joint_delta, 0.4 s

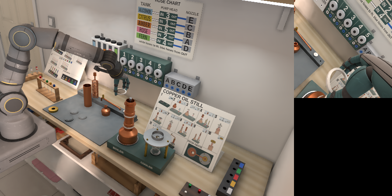R joints 16 13 -27 100 43 49 -67, 460 -231 1072, -1 0 -100, 100 5 -1, 52, tips 13 4 105, 20 69 105, 5 69 105. Torso joints 572. Base. Camera -276 -867 1590, 73 48 -49, 59 -81 9

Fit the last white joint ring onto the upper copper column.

R519564450433512482572486t499512500i499493499m500495499
